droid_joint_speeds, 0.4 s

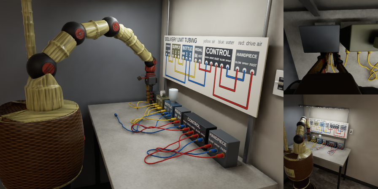R joints -28 48 21 58 -1 52 28, 701 358 63, 2 0 -100, 0 -100 0, 13. Torso joints 257. Base. Camera 128 -1084 516, 32 91 -26, 94 -33 2

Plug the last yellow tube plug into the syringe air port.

[-0.01, -0.07, 0.00, 0.04, 0.00, 0.03, 0.00, 0.82, 0.000, 0.000, 0.000, 0.000]
